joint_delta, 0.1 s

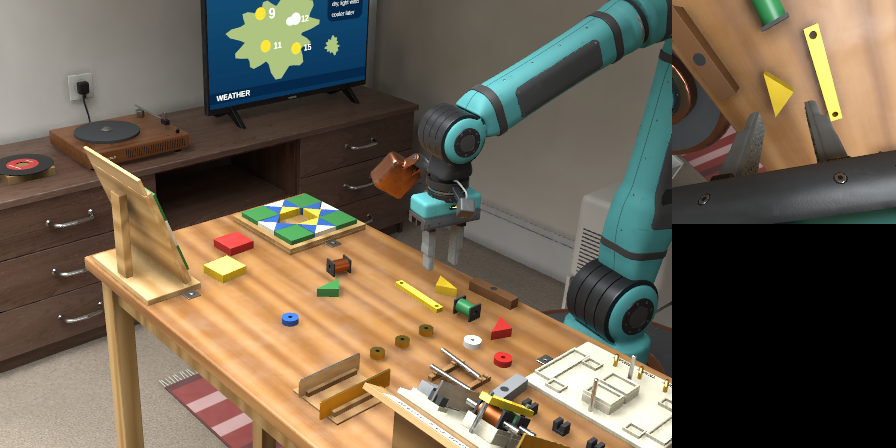R joints 7 -13 128 0 66 90, 483 -49 59, -1 0 -100, 99 -12 -1, 40. Base. Camera 1343 897 702, -51 -75 -42, -84 55 3

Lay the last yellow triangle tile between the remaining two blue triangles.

R488499508501488517500 B500500500
